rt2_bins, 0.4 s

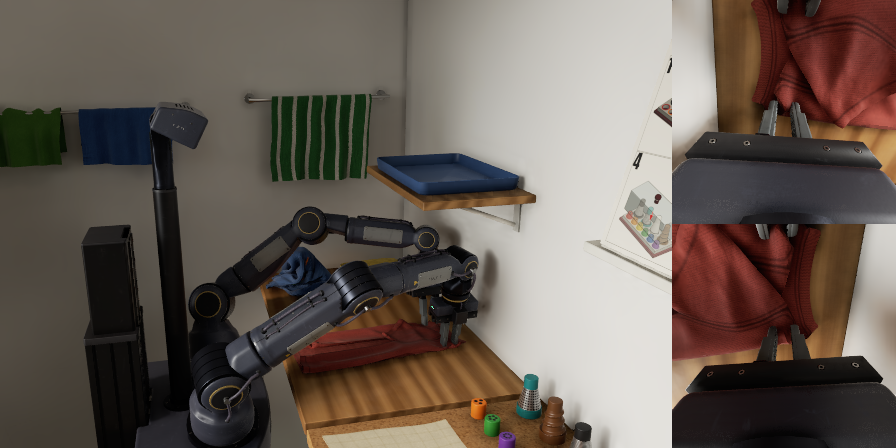R 635 -65 17, 0 18 -98, 100 6 1, 19. L 631 58 18, 1 -18 -98, -100 -6 1, 19. Base. Camera 36 -1399 729, 22 94 -27, 97 -23 -1

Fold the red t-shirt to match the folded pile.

0 124 128 128 127 128 128 231 125 128 128 130 128 129 230 128 128 128
